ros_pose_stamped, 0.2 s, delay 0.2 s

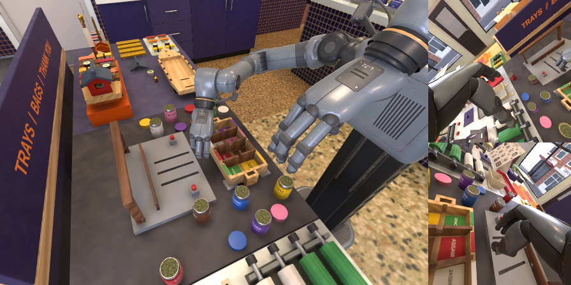R 554 -202 99, 6 5 -100, 58 81 7, 28, tips 16 24 123, 26 69 124, 6 69 124, -13 41 67. L 483 72 375, 0 0 -100, -100 0 0, 96, tips 17 13 122, 29 -106 123, 6 -107 125, -18 -107 121. Base. Camera 726 222 620, -30 -62 -73, -91 43 1
right_pose: {position: {x: 0.5540, y: -0.2023, z: 0.0990}, orientation: {x: 0.305, y: 0.952, z: 0.033, w: 0.019}}
right_gripper: {position: 0.0281}
right_thumb: {thumb_x: 0.0162, thumb_y: 0.0243, thumb_z: 0.1232}
right_index: {index_x: 0.0255, index_y: 0.0689, index_z: 0.1244}
right_middle: {middle_x: 0.0056, middle_y: 0.0689, middle_z: 0.1244}
right_ring: {ring_x: -0.0131, ring_y: 0.0405, ring_z: 0.0665}
left_pose: {position: {x: 0.4833, y: 0.0716, z: 0.3752}, orientation: {x: 0.707, y: -0.707, z: 0.000, w: 0.000}}
left_gripper: {position: 0.0960}
left_thumb: {thumb_x: 0.0169, thumb_y: 0.0127, thumb_z: 0.1220}
left_index: {index_x: 0.0291, index_y: -0.1060, index_z: 0.1235}
left_middle: {middle_x: 0.0056, middle_y: -0.1069, middle_z: 0.1246}
left_ring: {ring_x: -0.0180, ring_y: -0.1070, ring_z: 0.1210}
base: {forward: 0.0000, left: 0.0000, turn_left: 0.000}

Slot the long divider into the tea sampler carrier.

right_pose: {position: {x: 0.6108, y: -0.2227, z: 0.1011}, orientation: {x: 0.440, y: 0.896, z: 0.044, w: 0.035}}
right_gripper: {position: 0.0282}
right_thumb: {thumb_x: 0.0164, thumb_y: 0.0236, thumb_z: 0.1232}
right_index: {index_x: 0.0255, index_y: 0.0690, index_z: 0.1243}
right_middle: {middle_x: 0.0056, middle_y: 0.0697, middle_z: 0.1244}
right_ring: {ring_x: -0.0133, ring_y: 0.0405, ring_z: 0.0666}
left_pose: {position: {x: 0.4831, y: 0.0716, z: 0.3753}, orientation: {x: 0.707, y: -0.707, z: 0.000, w: 0.000}}
